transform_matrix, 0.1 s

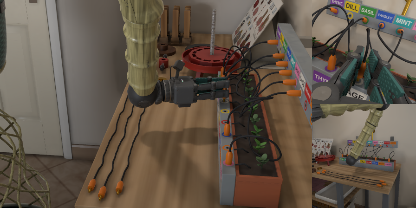R 820 -197 132, 100 3 0, 3 -100 0, 13. Base. Camera 494 -1295 642, 11 89 -45, 99 -12 0
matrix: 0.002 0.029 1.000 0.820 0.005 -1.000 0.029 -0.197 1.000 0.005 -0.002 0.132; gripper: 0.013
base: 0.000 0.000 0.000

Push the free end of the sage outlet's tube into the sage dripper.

matrix: 0.007 0.029 1.000 0.820 0.005 -1.000 0.029 -0.197 1.000 0.005 -0.007 0.126; gripper: 0.000
